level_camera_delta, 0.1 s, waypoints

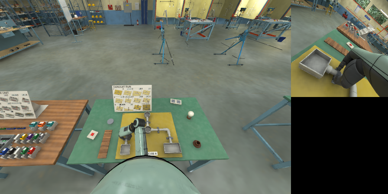R -172 862 348, -2 100 -1, -100 -2 3, 12, tips 20 34 149, 21 74 151, 8 55 76, -14 52 68. Base. Head 0 45. Camera 891, 0 71 71, 100 0 0

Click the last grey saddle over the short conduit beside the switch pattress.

R500498500500500500502t500500500i500501500m500499501r500500500 B499500500 E501501
